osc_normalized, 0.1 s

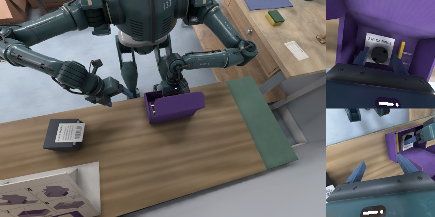R 399 -192 917, 1 43 -90, 2 90 43, 90. L 416 41 816, 37 -1 -93, -3 -100 0, 63. Base. Camera 684 -130 1463, -35 17 -92, 25 97 8

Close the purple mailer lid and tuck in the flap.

[0.000, 0.000, 0.000, 0.000, 0.000, 0.000, -0.64, -0.013, 0.002, 0.034, 0.000, 0.000, 0.000, -0.14, 0.000, 0.000, 0.000]
